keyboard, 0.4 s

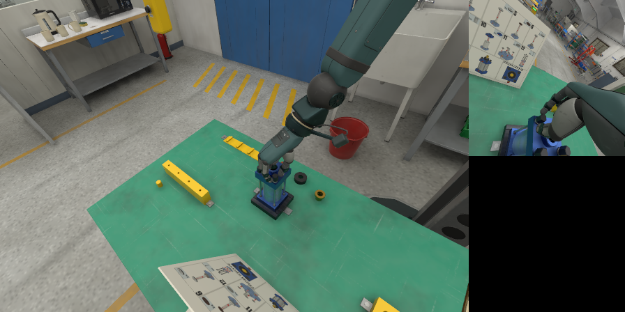R 56 462 360, 0 100 0, -96 0 -28, 8, tips 12 30 124, 20 62 126, 7 44 71. Base. Camera 645, -8 72 69, 99 11 0

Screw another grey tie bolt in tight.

> x8 thumb 5 14 -2 index -2 -15 -3
